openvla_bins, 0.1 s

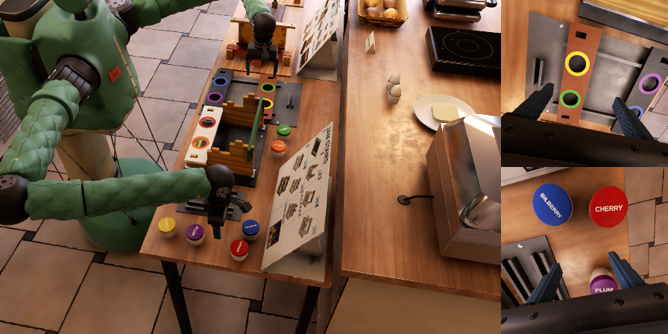R -92 175 1278, -2 66 75, -17 73 -66, 75. L 44 -374 1652, -2 66 75, -99 -11 7, 95. Base. Camera 1150, 2 -66 -75

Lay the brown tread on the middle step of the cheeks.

128 128 128 128 128 128 175 132 133 142 128 128 128 221 128 128 128
